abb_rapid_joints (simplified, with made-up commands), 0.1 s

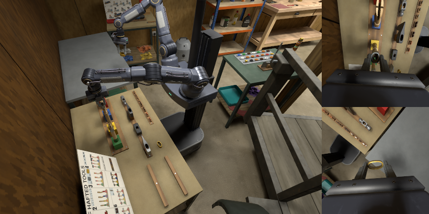R joints 76 10 49 101 -18 61 -67, 374 -430 1082, 12 12 -99, 71 -71 0, 46. L joints -9 68 24 33 -35 86 -67, 657 46 1045, -1 -12 -99, -100 1 1, 24. Torso joints 592. Base. Camera 622 800 1746, -30 -60 -74, -89 45 -1
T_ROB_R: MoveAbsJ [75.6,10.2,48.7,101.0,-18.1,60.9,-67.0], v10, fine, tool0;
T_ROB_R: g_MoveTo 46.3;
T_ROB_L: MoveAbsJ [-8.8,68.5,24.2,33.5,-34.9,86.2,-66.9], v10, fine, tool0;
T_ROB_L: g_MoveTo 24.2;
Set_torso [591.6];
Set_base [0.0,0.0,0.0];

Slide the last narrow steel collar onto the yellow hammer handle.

T_ROB_R: g_MoveTo 36.3;
T_ROB_L: MoveAbsJ [-8.7,68.4,24.1,33.8,-34.9,85.9,-66.8], v20, fine, tool0;
T_ROB_L: g_MoveTo 0.0;
Set_base [0.2,0.0,0.0];
